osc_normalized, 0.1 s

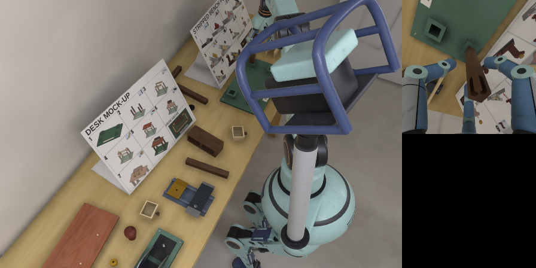R 331 -505 144, 6 3 -100, 100 4 6, 51, tips 0 -31 147, 31 18 147, -29 16 147. Base. Camera -40 721 1167, 28 -52 -80, -88 -48 1

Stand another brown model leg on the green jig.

[0.000, 0.000, 0.000, 0.000, 0.000, 0.000, 0.30, 0.000, 0.000, 0.000, 0.000, 0.000, 0.000, 0.000, 0.000, 0.000, 0.000, 0.000, 0.000]
